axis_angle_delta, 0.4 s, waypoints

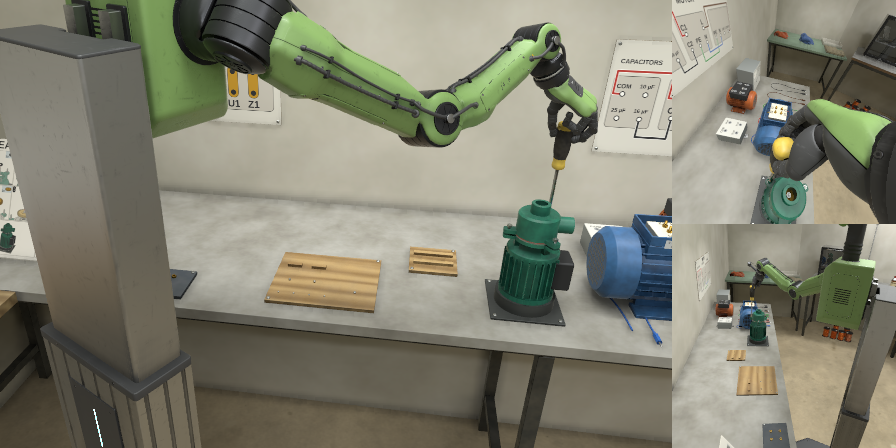R 692 -450 385, 30 20 -93, 32 -94 -10, 25, tips 14 26 124, 24 65 125, 6 68 124, -10 41 57. Base. Camera -530 -760 767, 72 52 -46, 60 -80 2

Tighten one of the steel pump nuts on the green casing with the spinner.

position: -0.1 0.1 -0.2; rotation: 0.18 -0.80 -0.58 21.7; gripper: 1.0; thumb: 0.4 2.0 -0.6; index: -0.2 -0.8 -0.2; middle: 0.0 -0.9 -0.2; ring: 0.0 0.1 -0.1
base: 0.0 0.0 0.0
